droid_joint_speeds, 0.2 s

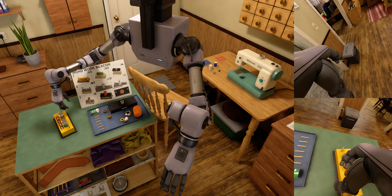R joints 6 51 94 68 -84 -26, 421 -493 161, -32 -2 -95, 80 52 -28, 42, tips 15 19 124, 23 75 126, 5 75 125, -11 40 66, -27 38 59. L joints 41 28 99 29 -102 4, 592 425 394, 0 0 -100, -100 0 0, 96, tips 15 12 123, 26 -105 124, 5 -106 125, -16 -106 122, -40 -102 103. Torso joints 659. Base. Camera 917 576 1050, -61 -46 -65, -56 82 -5

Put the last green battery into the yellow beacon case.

[-0.11, 0.11, -0.23, 0.79, 0.00, -0.40, 0.55, 0.000, 0.000, 0.000, 0.000, 0.000, 0.000, 0.000, 0.005, 0.000, 0.000, 0.000, 0.000, 0.000, 0.000, 0.000, 0.00, 0.00, 0.00, 0.00, 0.00, 0.00, 0.00, 0.000, 0.000, 0.000, 0.000, 0.000, 0.000, 0.000, 0.000, 0.000, 0.000, 0.000, 0.000, 0.000, 0.000, 0.000, 0.000, 0.000, 0.000, 0.00]
